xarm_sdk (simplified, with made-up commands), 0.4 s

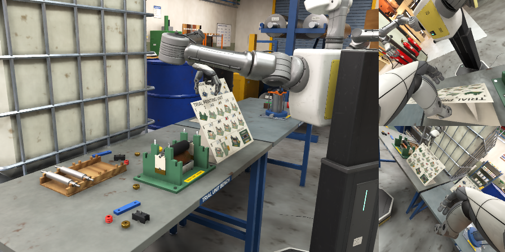R 407 -449 351, 0 0 -100, 57 82 0, 34, tips 14 26 134, 25 76 136, 7 76 136, -11 76 131. L 473 318 303, 1 -1 -100, 55 84 0, 71, tips 12 -8 134, 26 -95 135, 7 -94 136, -11 -43 72. Base. Camera -851 1033 539, 87 -41 -26, -42 -91 2
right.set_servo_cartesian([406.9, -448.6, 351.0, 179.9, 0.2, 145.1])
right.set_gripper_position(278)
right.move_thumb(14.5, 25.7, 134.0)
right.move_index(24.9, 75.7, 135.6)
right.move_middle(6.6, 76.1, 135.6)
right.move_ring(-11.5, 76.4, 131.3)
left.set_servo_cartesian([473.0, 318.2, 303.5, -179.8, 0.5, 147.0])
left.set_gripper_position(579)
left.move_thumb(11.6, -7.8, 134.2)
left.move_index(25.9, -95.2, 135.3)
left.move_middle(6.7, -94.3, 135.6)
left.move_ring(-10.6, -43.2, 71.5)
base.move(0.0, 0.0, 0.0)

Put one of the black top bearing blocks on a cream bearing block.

right.set_servo_cartesian([407.3, -448.3, 350.8, 179.9, 0.1, 145.1])
right.move_thumb(14.8, 25.8, 134.0)
right.move_middle(6.6, 75.6, 135.6)
left.set_servo_cartesian([525.4, 412.2, 289.8, -180.0, 0.5, 171.8])
left.set_gripper_position(369)
left.move_thumb(14.1, -19.9, 134.2)
left.move_index(25.7, -81.3, 135.5)
left.move_middle(6.7, -83.2, 135.6)
left.move_ring(-10.6, -43.2, 71.4)
base.move(0.0, -0.1, 0.0)
